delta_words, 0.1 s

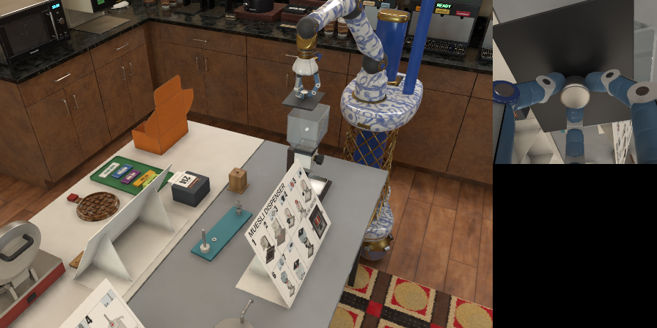R 202 747 1459, 1 100 2, 37 1 -93, 22, tips 0 -19 146, 17 10 146, -16 9 146. Base. Camera 1924, -1 59 81, 100 2 0

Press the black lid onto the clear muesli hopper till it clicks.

R right 11 down 1 near 35 tipaway 0 close 15t500528484i467480474m532480474 B500500500
